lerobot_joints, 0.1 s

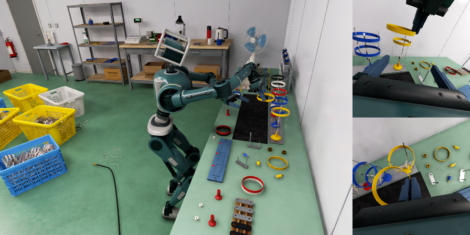R joints 107 19 -93 76 75 -94 79, 605 -120 283, 44 -24 -86, -43 -90 3, 4. L joints 71 36 -90 122 -14 -46 89, 497 -35 212, 76 -64 -9, -64 -77 2, 110. Torso joints 361. Base. Camera 219 -1476 887, -11 87 -47, 99 9 -6
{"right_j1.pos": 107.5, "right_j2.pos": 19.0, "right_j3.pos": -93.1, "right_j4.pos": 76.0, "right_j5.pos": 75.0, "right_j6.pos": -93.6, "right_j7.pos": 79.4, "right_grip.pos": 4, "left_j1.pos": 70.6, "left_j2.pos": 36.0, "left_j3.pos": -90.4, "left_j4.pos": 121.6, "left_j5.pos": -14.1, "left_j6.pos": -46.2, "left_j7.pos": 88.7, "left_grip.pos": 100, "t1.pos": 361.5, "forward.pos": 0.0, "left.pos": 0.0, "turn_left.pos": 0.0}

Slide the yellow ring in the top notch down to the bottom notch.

{"right_j1.pos": 107.5, "right_j2.pos": 18.8, "right_j3.pos": -93.1, "right_j4.pos": 76.0, "right_j5.pos": 75.0, "right_j6.pos": -93.7, "right_j7.pos": 79.5, "right_grip.pos": 0, "left_j1.pos": 70.6, "left_j2.pos": 36.1, "left_j3.pos": -90.4, "left_j4.pos": 121.7, "left_j5.pos": -14.2, "left_j6.pos": -46.1, "left_j7.pos": 88.7, "left_grip.pos": 100, "t1.pos": 361.5, "forward.pos": -2.9, "left.pos": -10.4, "turn_left.pos": 0.0}
